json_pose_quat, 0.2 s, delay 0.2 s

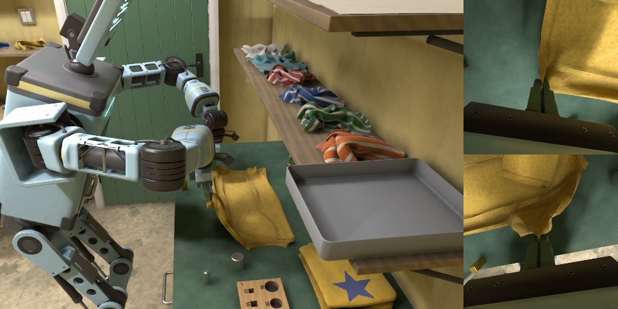R 440 -127 918, 10 1 -100, 0 -100 -1, 2. L 478 202 838, -7 1 -100, -7 -100 0, 2. Base. Camera 411 -1126 1600, 9 88 -47, 99 -11 0
{"right": {"position": [0.440, -0.127, 0.918], "rotation": [0.005, -0.999, -0.001, -0.049], "gripper": 0.002}, "left": {"position": [0.478, 0.202, 0.838], "rotation": [0.002, -0.999, 0.036, 0.037], "gripper": 0.002}, "base": [0.000, 0.000, 0.000]}

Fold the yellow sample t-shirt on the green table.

{"right": {"position": [0.489, -0.126, 0.929], "rotation": [0.005, -0.997, -0.001, -0.083], "gripper": 0.000}, "left": {"position": [0.491, 0.203, 0.841], "rotation": [-0.001, -0.996, 0.036, 0.081]}, "base": [0.000, 0.000, -0.001]}
